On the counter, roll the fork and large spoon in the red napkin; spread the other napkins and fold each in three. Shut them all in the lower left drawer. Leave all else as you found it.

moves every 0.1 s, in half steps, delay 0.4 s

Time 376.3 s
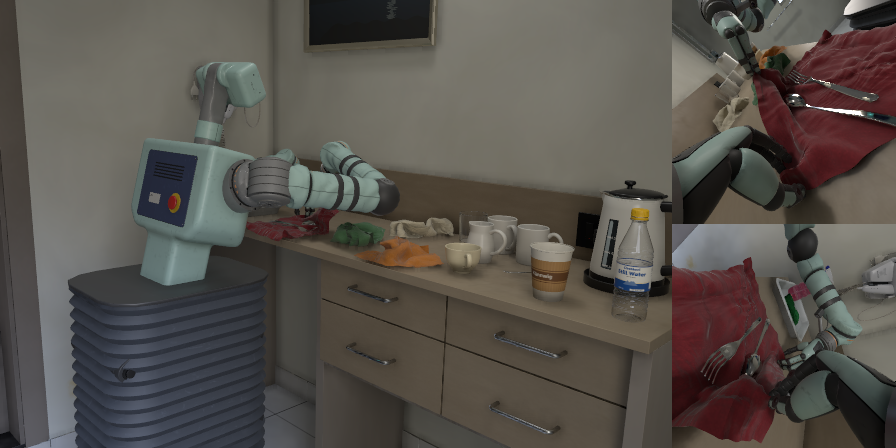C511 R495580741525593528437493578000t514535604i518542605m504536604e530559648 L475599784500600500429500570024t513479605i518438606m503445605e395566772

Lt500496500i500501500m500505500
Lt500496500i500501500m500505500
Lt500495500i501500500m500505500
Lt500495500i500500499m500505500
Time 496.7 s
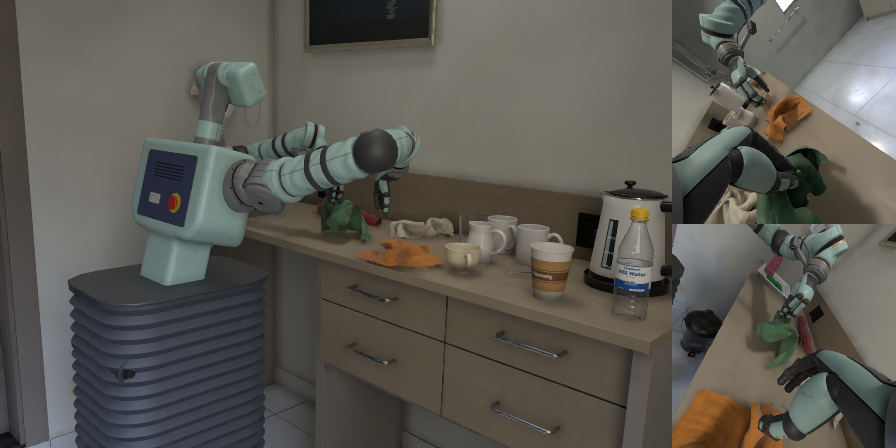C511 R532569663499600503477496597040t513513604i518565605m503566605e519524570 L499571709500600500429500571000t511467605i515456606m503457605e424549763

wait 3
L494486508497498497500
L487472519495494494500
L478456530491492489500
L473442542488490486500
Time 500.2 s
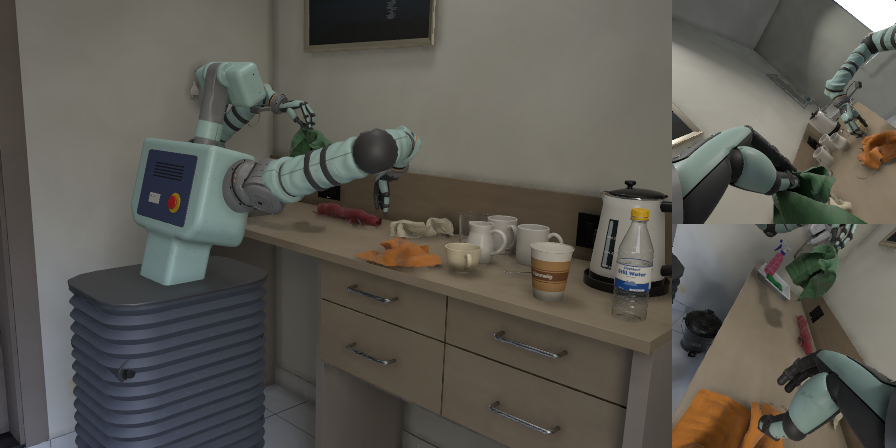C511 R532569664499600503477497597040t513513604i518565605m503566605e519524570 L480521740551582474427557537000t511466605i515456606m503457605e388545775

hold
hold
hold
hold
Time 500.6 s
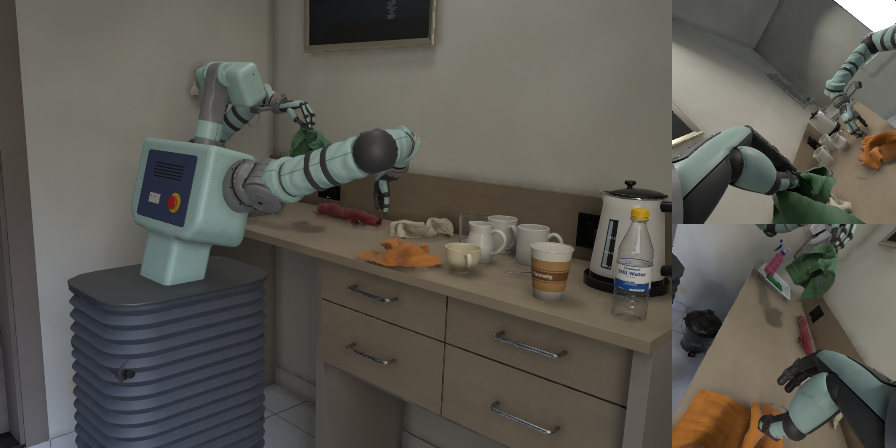C511 R532569664499600503477497597040t513513604i518565605m503566605e519524570 L480521740551582474427557537000t511466605i515456606m503457605e388545775

hold
hold
hold
hold
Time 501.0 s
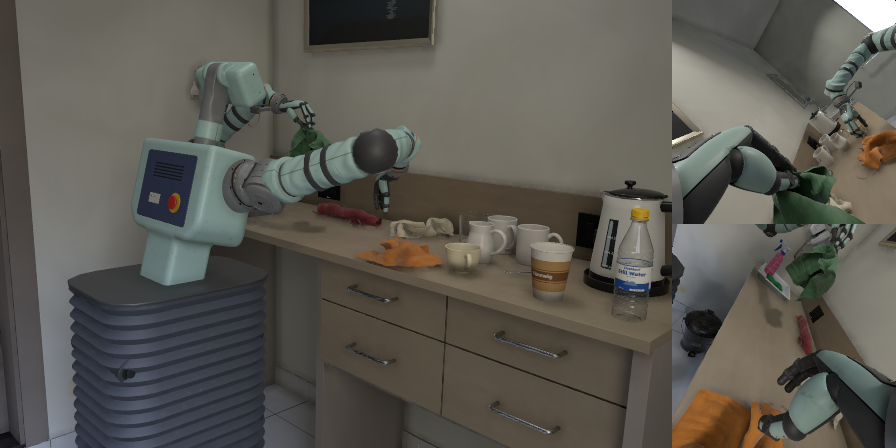C511 R532569664499600503477497597040t513513604i518565605m503566605e519524570 L480521740551582474427557537000t511466605i515456606m503457605e388545775

hold
hold
hold
hold
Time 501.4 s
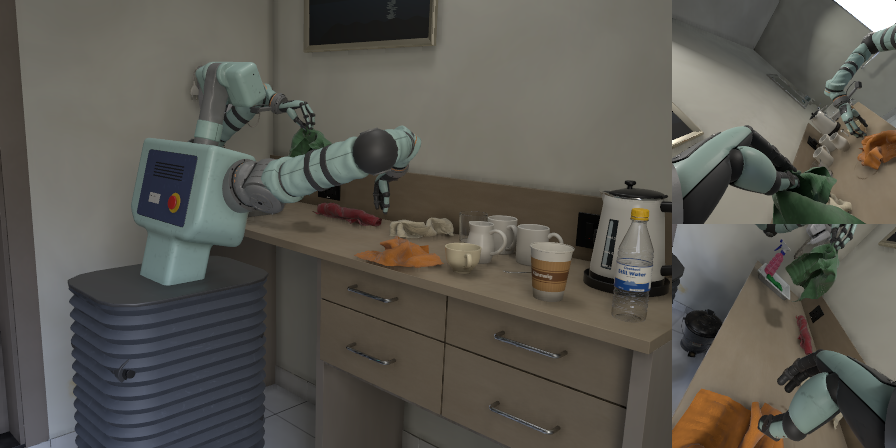C511 R532569664499600503477497597040t513513604i518565605m503566605e519524570 L480521740551582474427557537000t511466605i515456606m503457605e388545775

hold
R496496501t500497500i500503500m500502500
R494494502501502504500t500492500i500509500m500508500 L497494500
R492492507502506509500t500492500 L497490500
R489490512505512512500 L496488498
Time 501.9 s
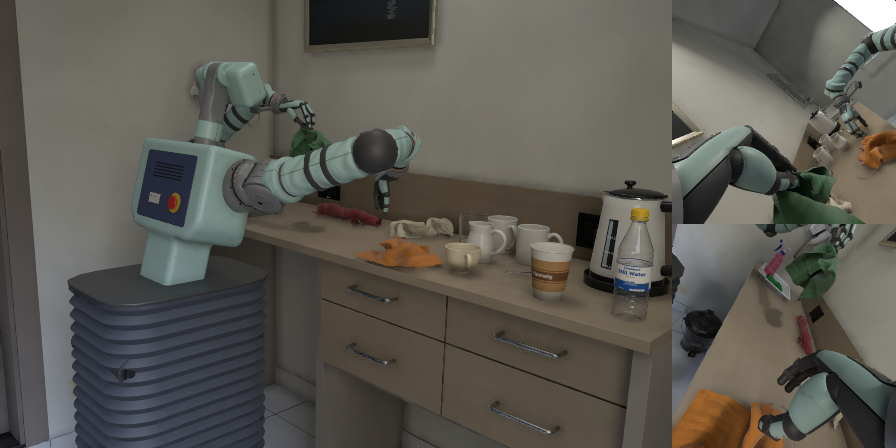C511 R532569664499600503477497597040t513513604i518565605m503566605e519524570 L480521740551582474427557537000t511466605i515456606m503457605e388545775

R486486517509516516500i500502500 L497484497
R484484522510518521500 L499480498
R481484524510518523500 L497480500
R480482525510520523500 L497478500
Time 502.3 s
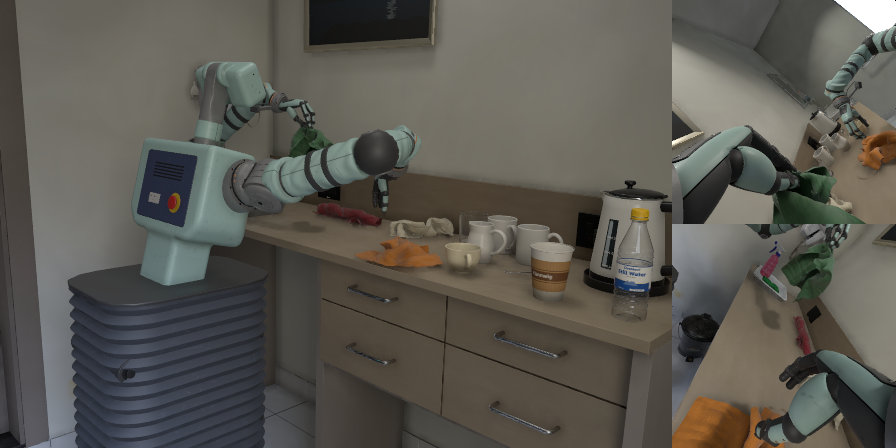C511 R531568666493600505482493598055t513506604i518574605m503573605e520525570 L480520740551582474427557537000t511466605i515456606m503457605e388544775

R480482528511522525500 L497476500
R480482528511522525500 L496478498
R480482525511522525500 L497478497
R480482525512522524500 L499478498
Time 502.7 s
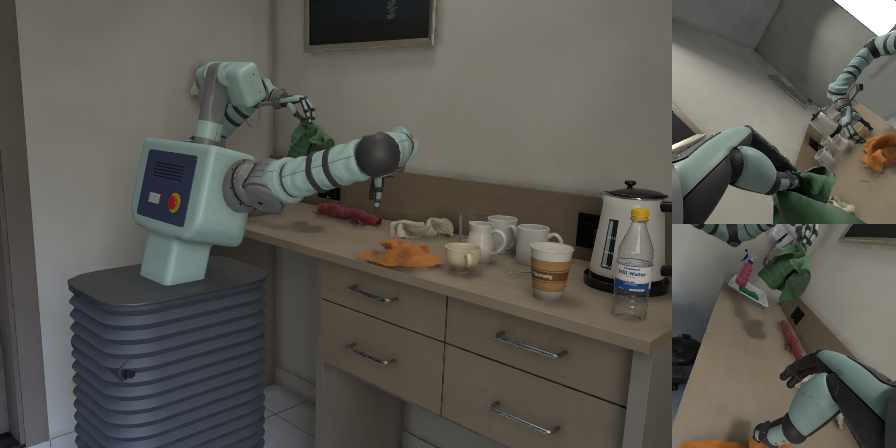C511 R527565671480597513496486599057t513505604i518574605m503574605e521526571 L480517740551582474427557537000t511466605i515456606m503457605e389542775

R480484525512522524500 L497478500
R478484527511520525500 L497478500
R478482527511520525500 L497478500
R478482527511522525500 L497478497
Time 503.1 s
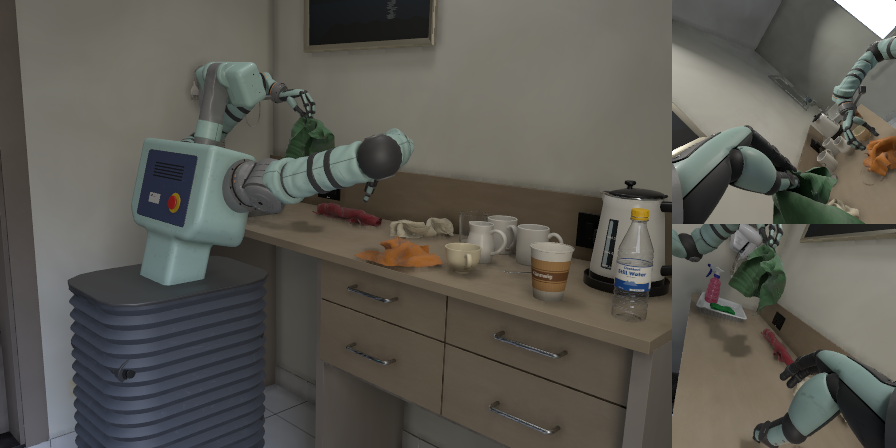C511 R522561678464589527519478596057t513505604i518574605m503574605e522527572 L480512740551582474427557537000t511466605i515456606m503457605e390538775

R478484527511522525500 L497478497
R478484527512522524500 L496478498
R478484530512522524500 L497480500
R475486535511522525500 L497482500
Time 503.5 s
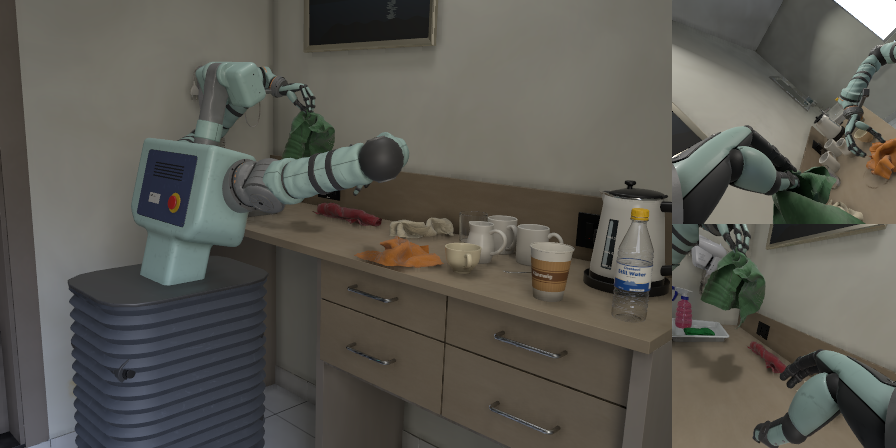C511 R518557685453578541539476589057t513505604i518574605m503574605e523528573 L480507740551582474427557537000t511466605i515456606m503457605e392536774

R473488542509522526500 L499486498
R471490549511522525500 L499488498
R471490555511522525500 L497490500
R472488556511524525500 L497490500
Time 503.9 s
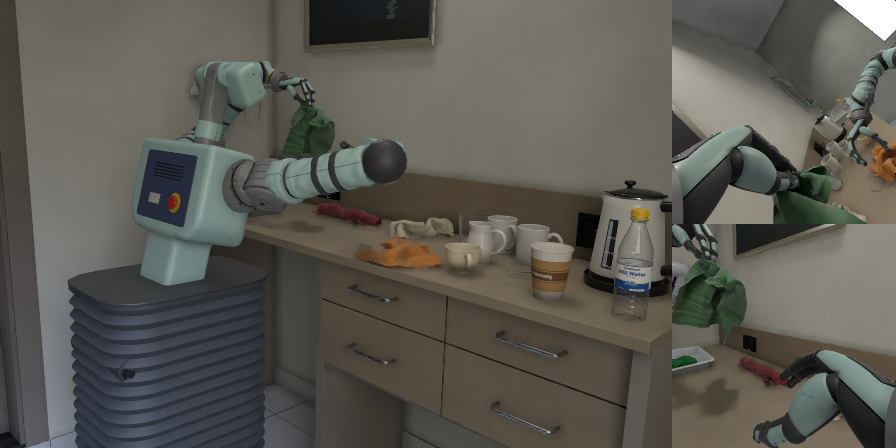C511 R513554693448565556557478579057t513505604i518574605m503574605e526530576 L480504740551582474427557537000t511466605i515456606m503457605e393533774

R472488556511524525500 L497490500
R470488557512524524500 L496492498
R469490556514522525500 L497492497
R469490556512522526500 L499492498
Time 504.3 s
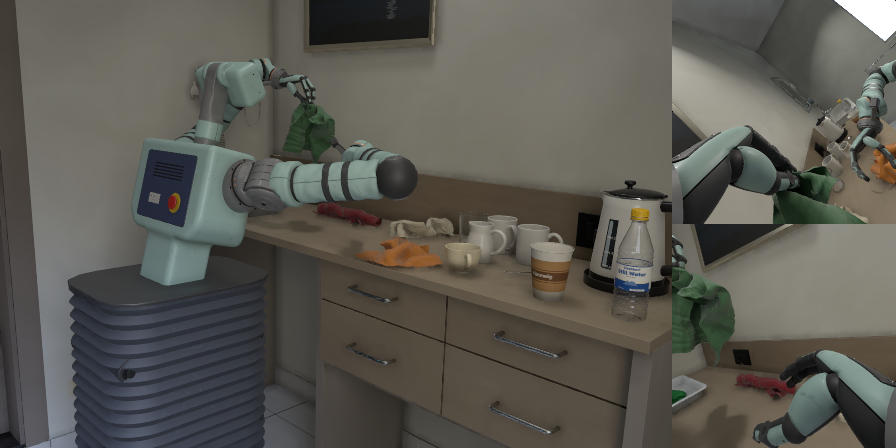C511 R507553703446552567571484569057t513505604i518574605m503574605e532539585 L480502740551582474427557537000t511466605i515456606m503457605e393532773

R469490556511522525500 L499492498
R469490556511522525500e478582615 L496492498
R469490553510522523500e461594613 L496490498
R472492548510520521500e447588604
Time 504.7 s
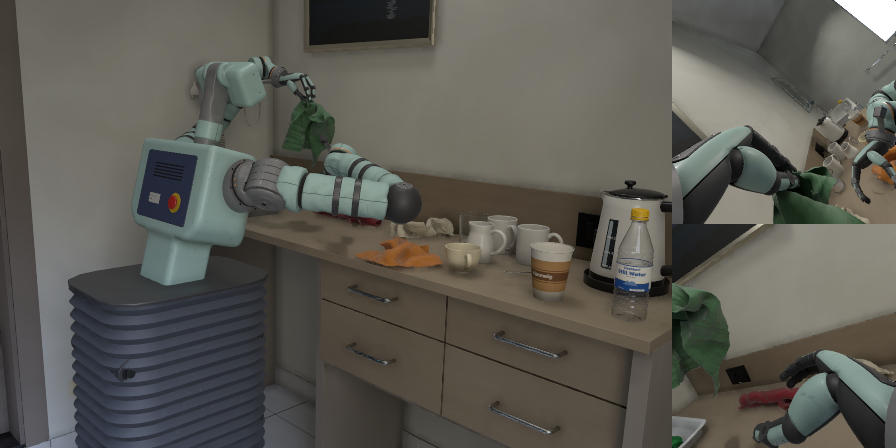C511 R500550718451533581585495553057t513505604i518574605m503574605e538559610 L481501740551582474427557537000t511466605i515456606m503457605e394531773

R476492539509516516500e443572584 L497492497
R481496530506512513500e447556564
R487494519504510510500e459538541 L499494496
R492496509502506506500e473526524 L500496497
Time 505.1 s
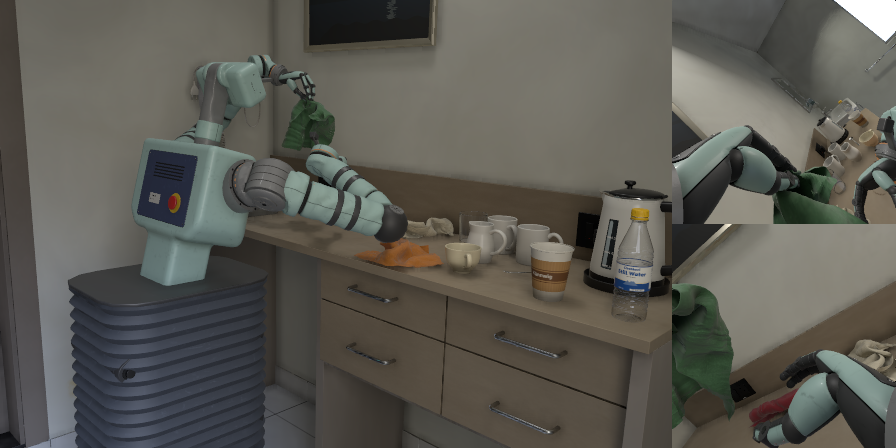C511 R495548731460519590592508539057t513505604i518574605m503574605e530577634 L480499740551582474427557537000t511466605i515456606m503457605e394530773

hold
R497500500501500502500
R503498497500500500500 L502498499
R502498496
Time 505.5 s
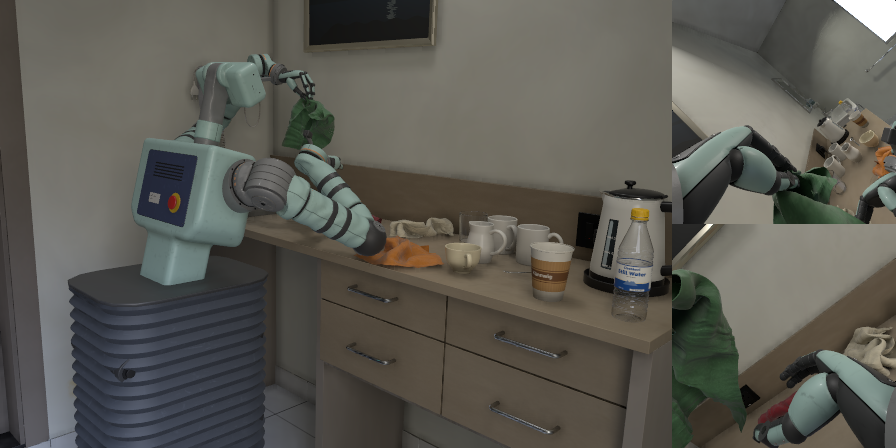C511 R492547736466513593594514532057t513505604i518574605m503574605e521586645 L480499740551582474427557537000t511466605i515456606m503457605e394530773

hold
hold
hold
R503498497500500500500e506494498
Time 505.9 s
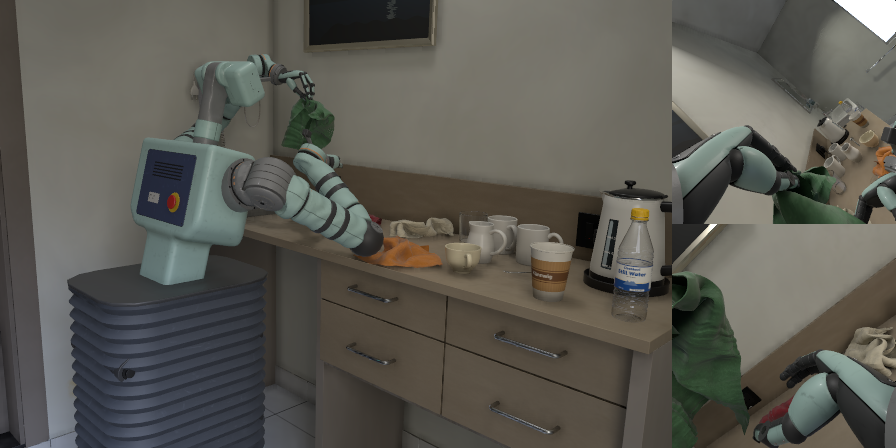C511 R492547736466513593594513532057t513505604i518574605m503574605e521586645 L480499741551582474427557537000t511466605i515456606m503457605e394530773

Re512486495
Re515478493
Re512480492
hold
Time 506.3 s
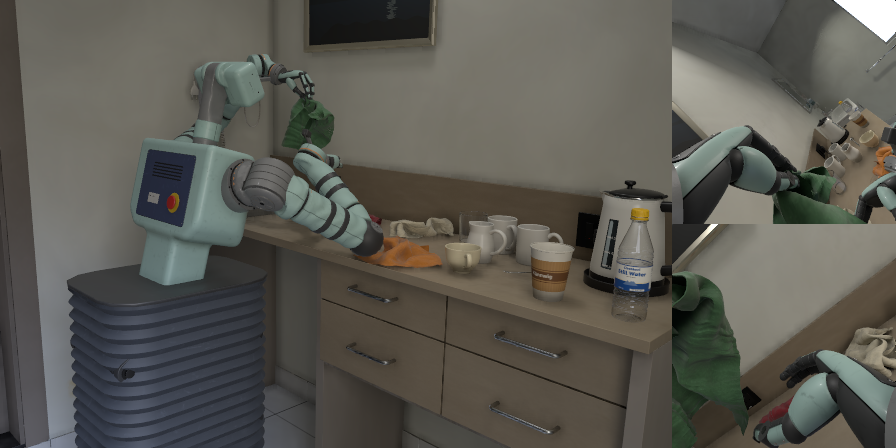C511 R492547736466513593594513532057t513505604i518574605m503574605e521586645 L480499741551582474427557537000t511466605i515456606m503457605e395530773

hold
hold
hold
R500496497
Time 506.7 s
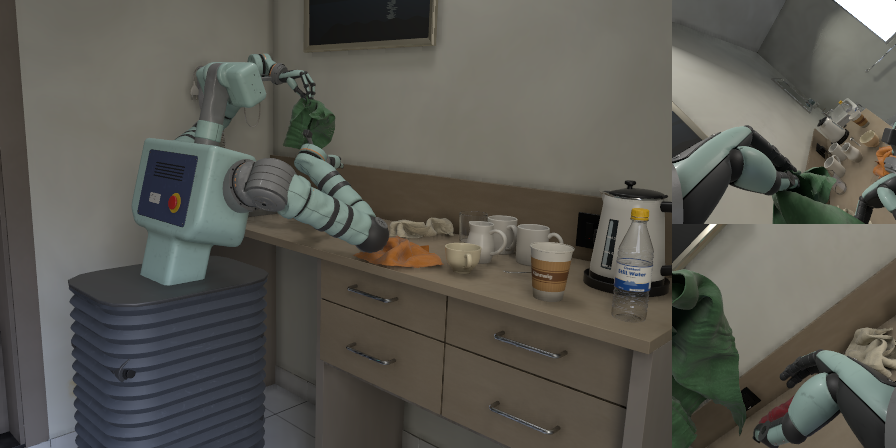C511 R492547736466513593594513532057t513505604i518574605m503574605e523583644 L480499740551582474427557537000t511466605i515456606m503457605e394530773

hold
hold
hold
hold
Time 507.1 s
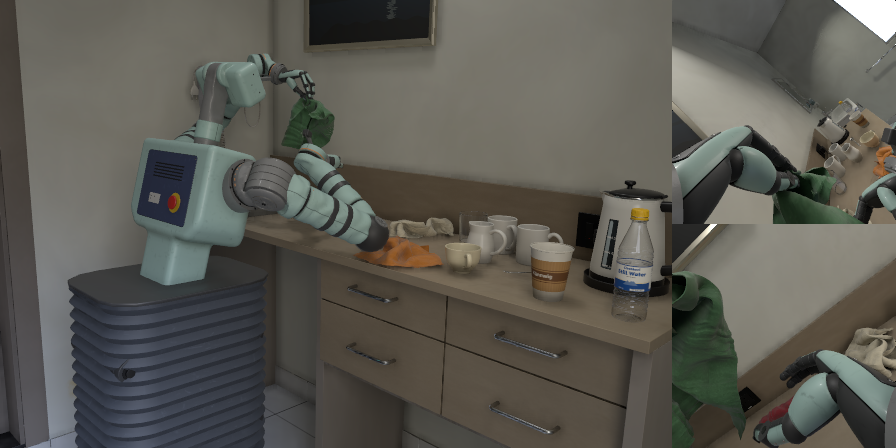C511 R492547736466513593594513532057t513505604i518574605m503574605e524582644 L480499741551582474427557537000t511466605i515456606m503457605e394530773

hold
hold
hold
hold
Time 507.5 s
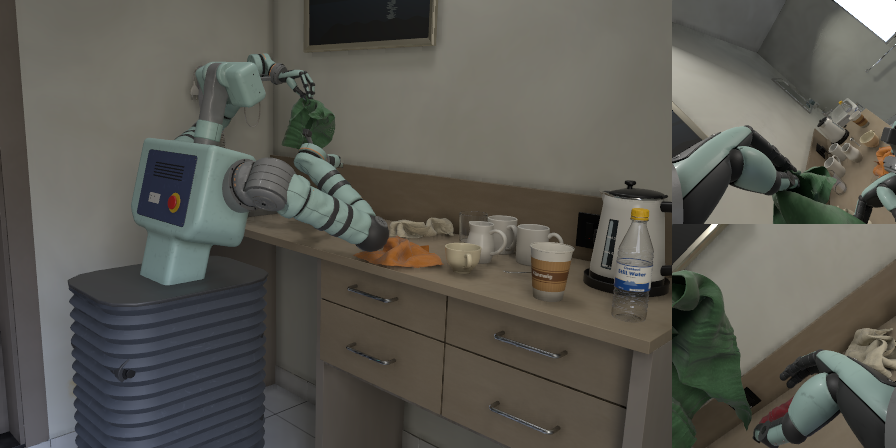C511 R492546736466513593594513532057t513505604i518574605m503574605e524582644 L480499740551582474427557537000t511466605i515456606m503457605e394530773

hold
hold
hold
hold
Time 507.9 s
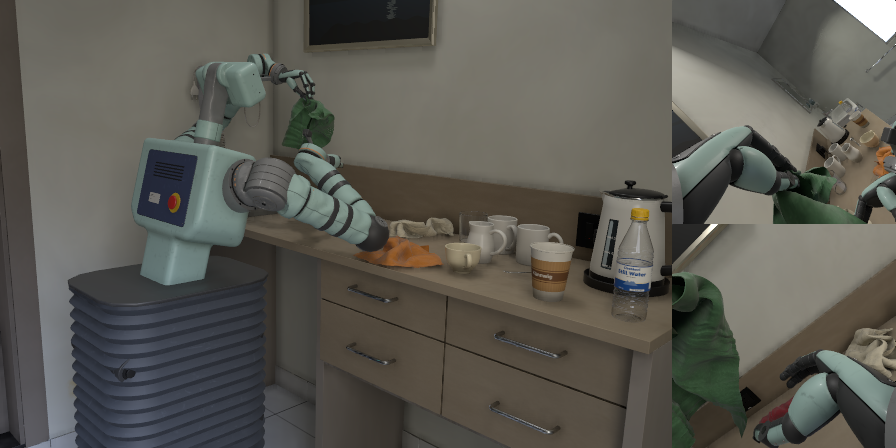C511 R492546736466513593594513532057t513505604i518574605m503574605e524582644 L480499740551582474427557537000t511466605i515456606m503457605e394530773

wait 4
R497496497e494506500 L499494496
R496482495502500499500e464530510 L496482493e505490496
R495464494e428540517 L493464492502500499500e501474492
R495450494e408530519 L493450492e500460487
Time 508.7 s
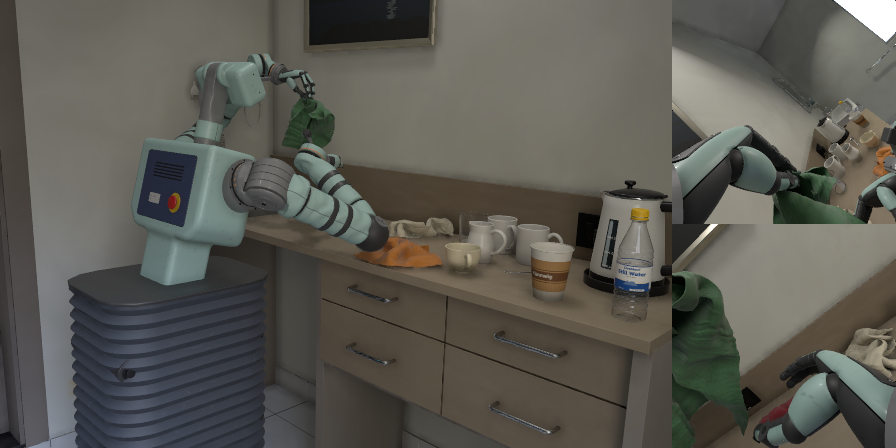C511 R492546736466513593594513532057t513505604i518574605m503574605e524582644 L480499740551582474427557537000t511466605i515456606m503457605e394530773

R504496499 L496492495500500500500e500500500
Le496488498
R499492496502500499500
R496496495
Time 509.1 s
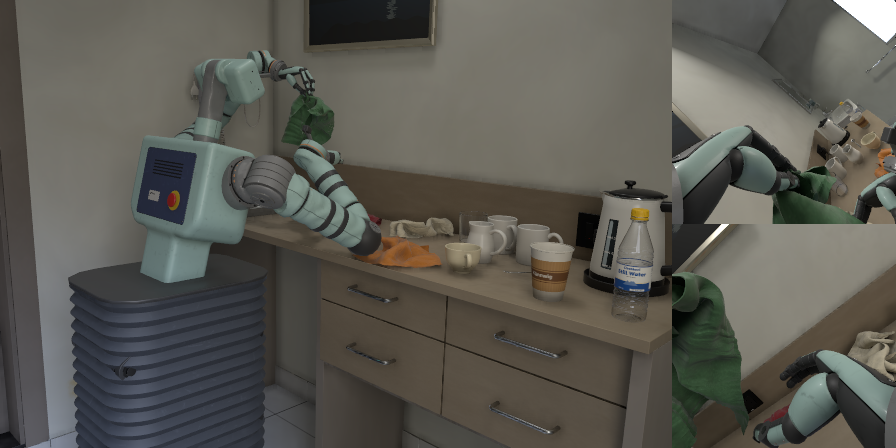C511 R491544735466513593594512532057t513505604i518574605m503574605e519586645 L480498741550582474426557537000t511466605i515456606m503457605e395530772

L499498496
hold
hold
hold
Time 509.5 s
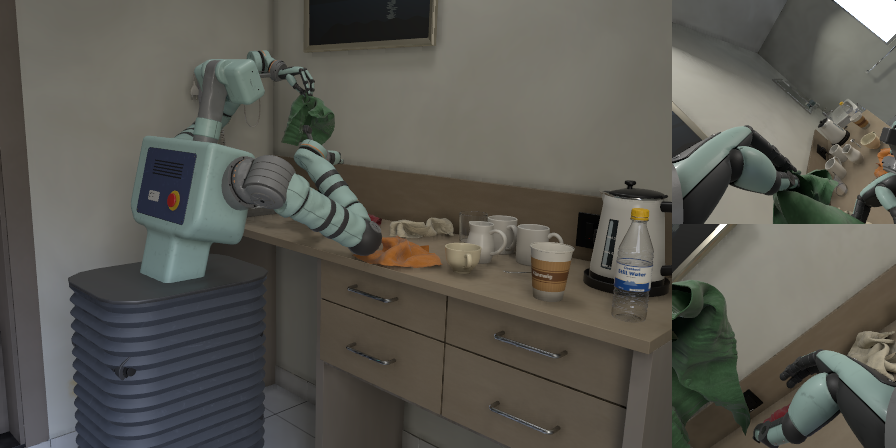C511 R492543736466513593594512532057t513505604i518574605m503574605e519585645 L480496740551582474427557537000t511466605i515456606m503457605e395528772

hold
hold
hold
hold
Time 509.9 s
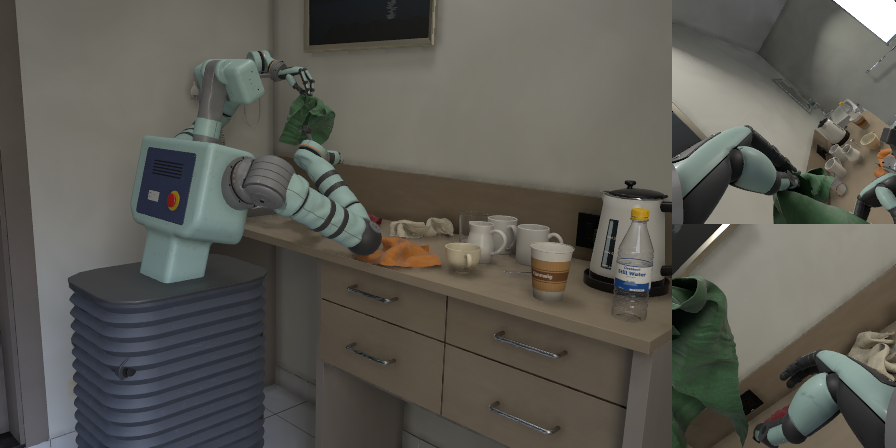C511 R492544736466513593594512532057t513505604i518574605m503574605e519585645 L480496740551582474427557537000t511466605i515456606m503457605e395528772

hold
hold
hold
hold
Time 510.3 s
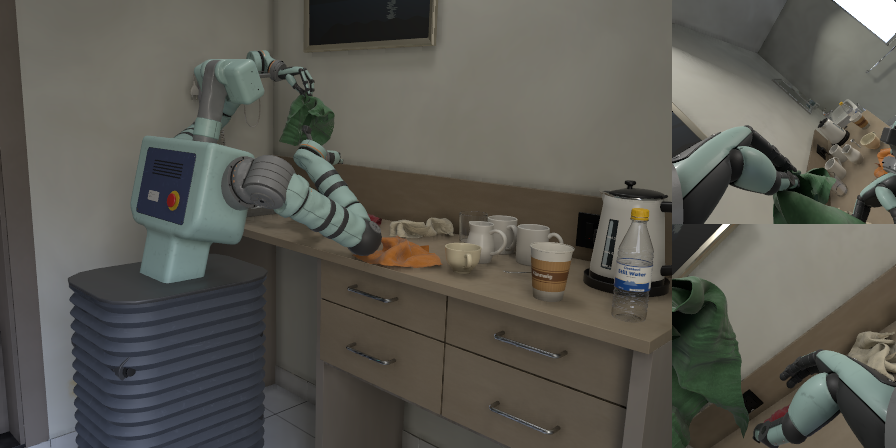C511 R492543736466513593594512532057t513505604i518574605m503574605e519585645 L480496740551582474427557537000t511466605i515456606m503457605e395528772

hold
hold
hold
hold
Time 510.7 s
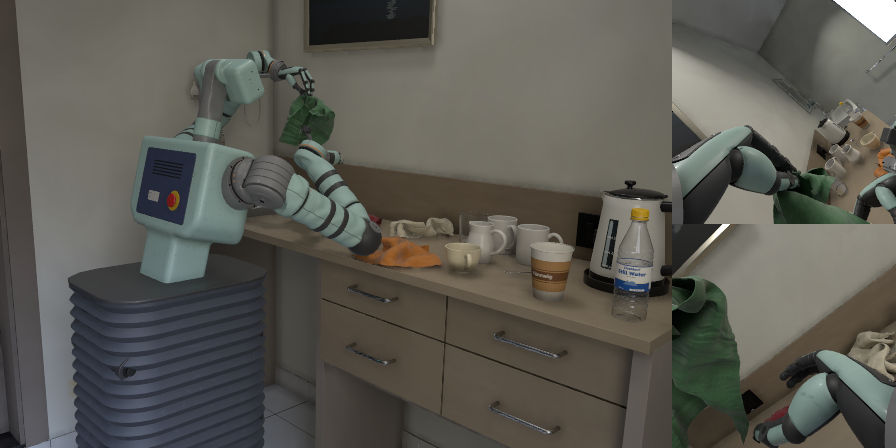C511 R492543736466513593594512532057t513505604i518574605m503574605e519585645 L480496740551582474427557537000t511466605i515456606m503457605e395528772

hold
hold
hold
hold
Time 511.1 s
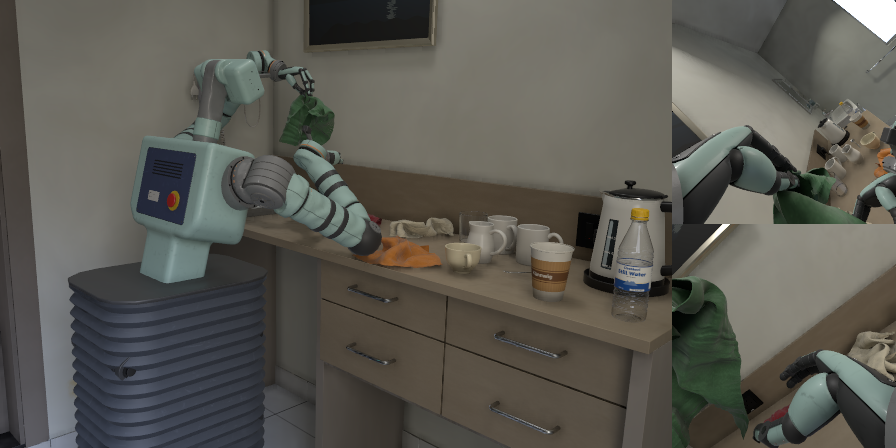C511 R492543736466513593594512532057t513505604i518574605m503574605e519585645 L480496740551582474427557537000t511466605i515456606m503457605e395528772

R500492497497500497500e497500505
R502486496492498494500e496498511
R502482496488496489500e494492518
R502478496485496486500e491490523
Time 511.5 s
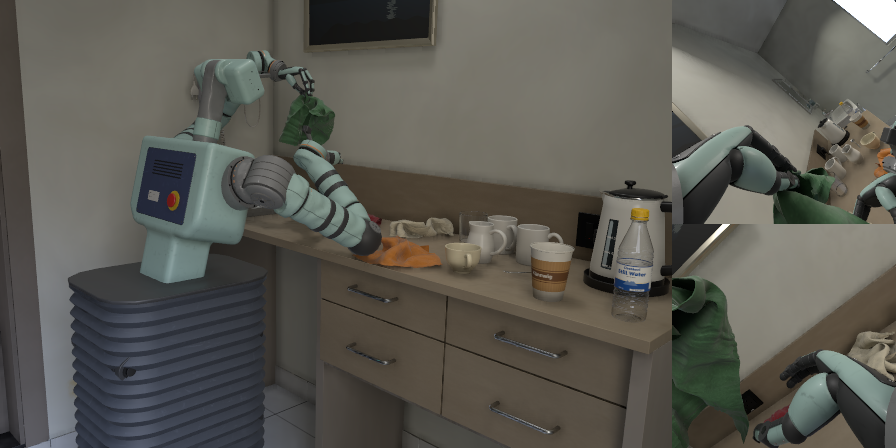C511 R492543736466513593594512532057t513505604i518574605m503574605e519585645 L480496740551582474427557537000t511466605i515456606m503457605e395528772

R500476494484496485500e491486526
R500474494483496483500e501474523
R500474497483494483500
R502474496484494485500
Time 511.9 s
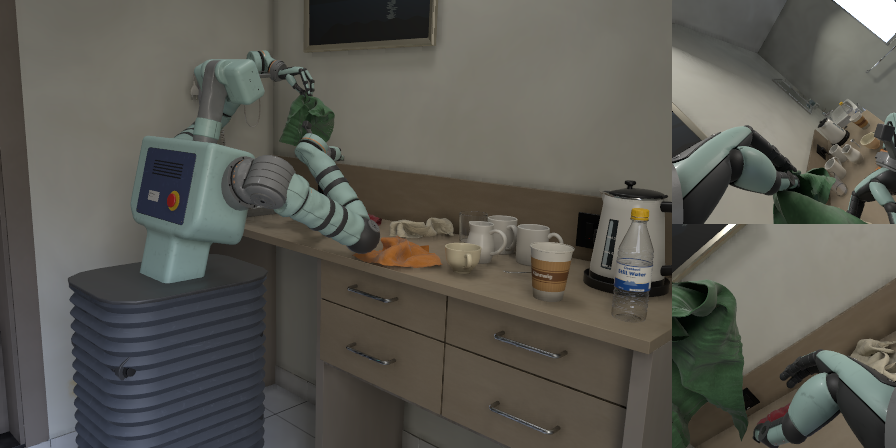C511 R493541735465521591594508534057t513505604i518574605m503574605e518584648 L480496740551582474427557537000t511466605i515456606m503457605e395528772

R502476496484496485500
R500476494484496485500
R500474494484494485500
R502474496484494485500
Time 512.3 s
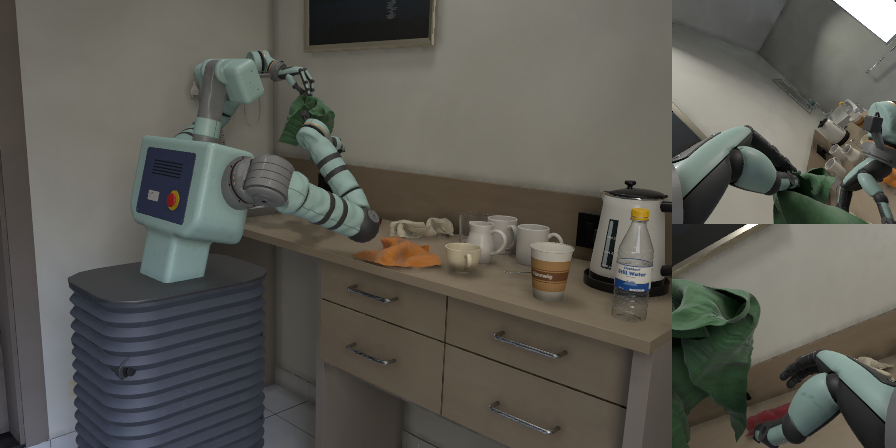C511 R493537735466537586593501537057t513505604i518574605m503574605e518579653 L480496740551582474427557537000t511466605i515456606m503457605e394528772

R502480496488496486500
R499486496492498491500
R499492496
hold
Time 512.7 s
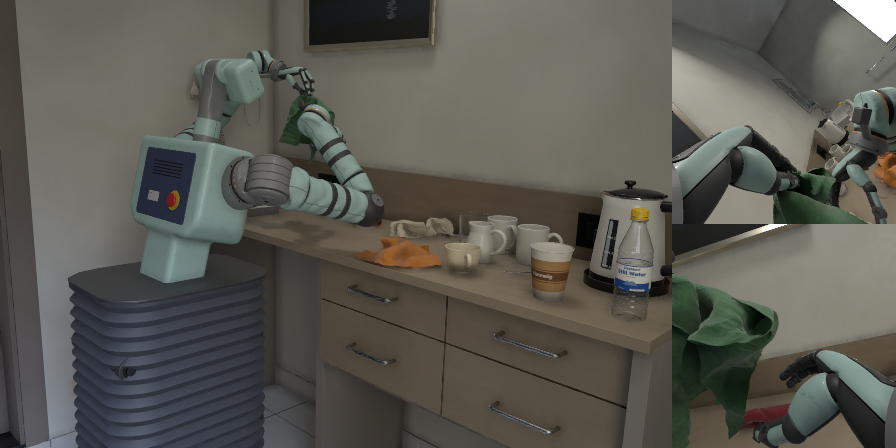C511 R493533734468551579591495541057t513505604i518574605m503574605e521569656 L480496740551582474427557537000t511466605i515456606m503457605e394528772

R500496497500500500500
hold
R497498497
R494502500503500500500
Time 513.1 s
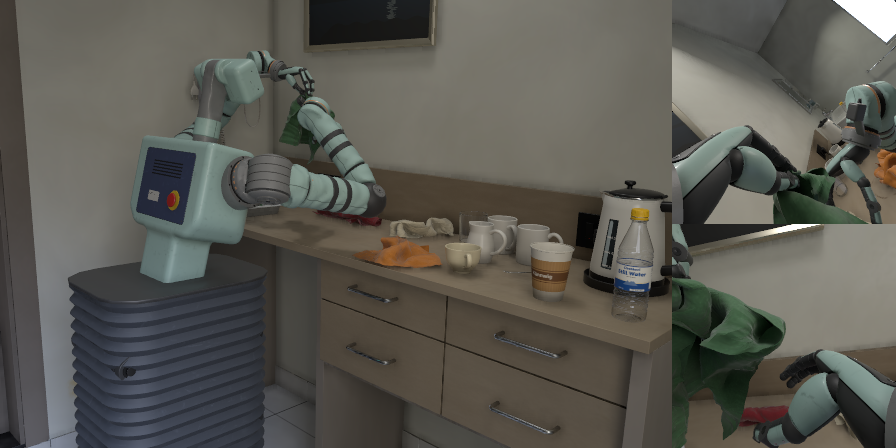C511 R494531734469557576590492542057t513505604i518574605m503574605e522563657 L480496740551582474427557537000t511466605i515456606m503457605e394528772

R493508504506498500500
R489516509507498499500
R486524515511498498500
R484526519514496498500
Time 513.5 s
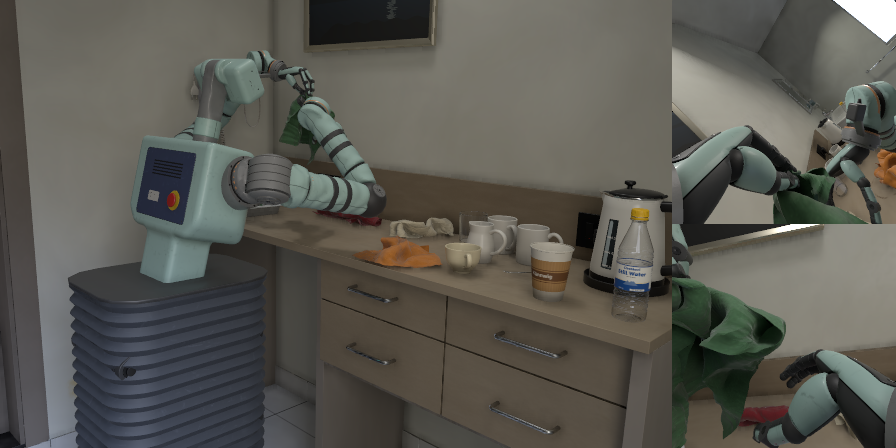C511 R494531734469557576590492542057t513505604i518574605m503574605e522563657 L480496740551582474427557537000t511466605i515456606m503457605e394528772

R483526517513496500500
R484526519514496501500
R484526519513496500500
R486522523507498499500
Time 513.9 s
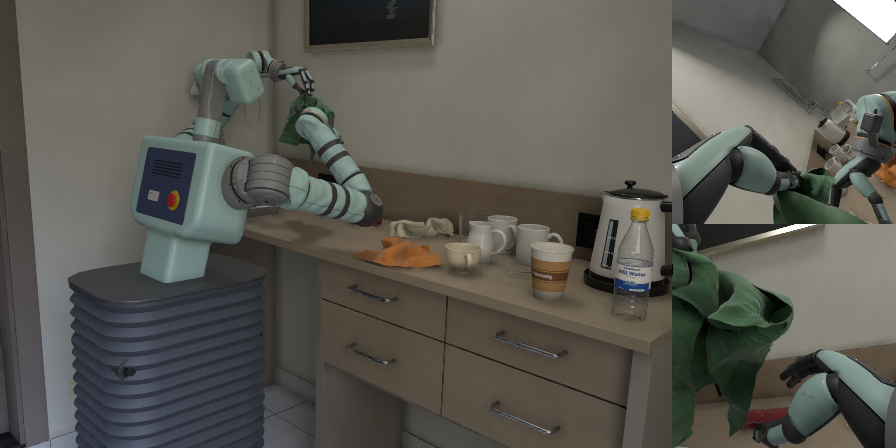C511 R491536738468551580589488543057t513505604i518574605m503574605e520571657 L480496740551582474427557537000t511466605i515456606m503457605e394528772

R485518526503500500500
R485514529
R485512529
R485510529
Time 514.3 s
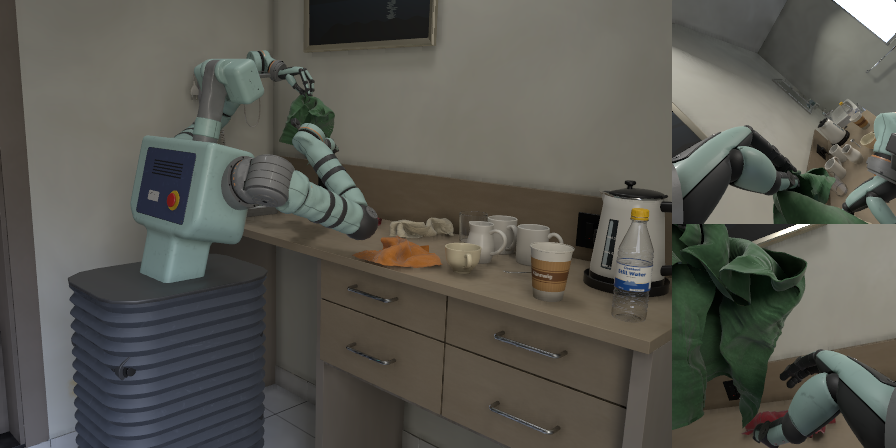C511 R488542743466545583588484544057t513505604i518574605m503574605e517578656 L480496740551582474427557537000t511466605i515456606m503457605e394528772

R488510529
R490508522
R494504511
R497500503
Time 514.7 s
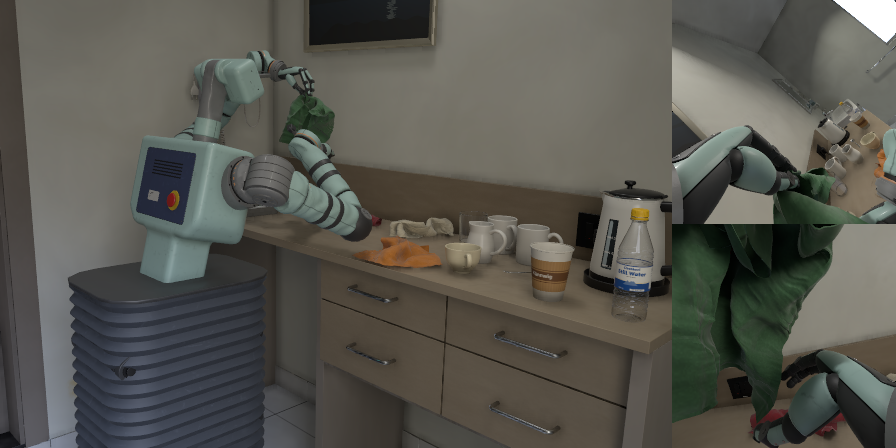C511 R484546751466544583588484544057t513505604i518574605m503574605e513579659 L480496740551582474427557537000t511466605i515456606m503457605e394528772

hold
hold
hold
hold
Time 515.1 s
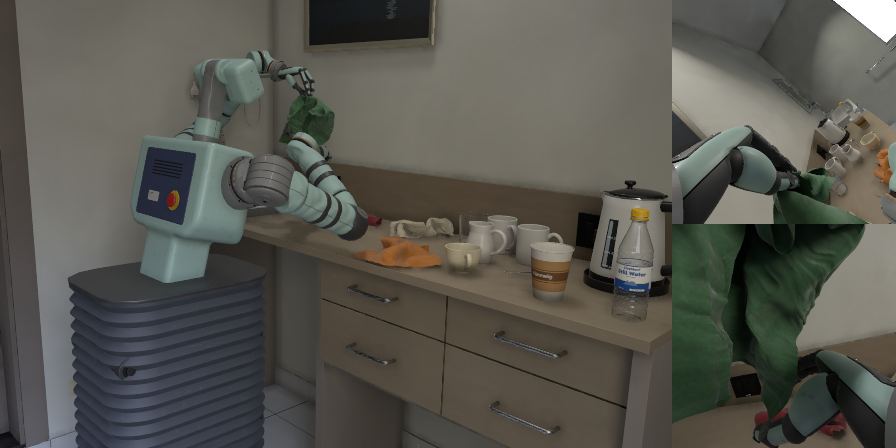C511 R483548755466544583588484544057t513505604i518574605m503574605e511579661 L480496740551582474427557537000t511466605i515456606m503457605e394528772

R502496496
R503496495
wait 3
Re519480494
R497496497e542452487
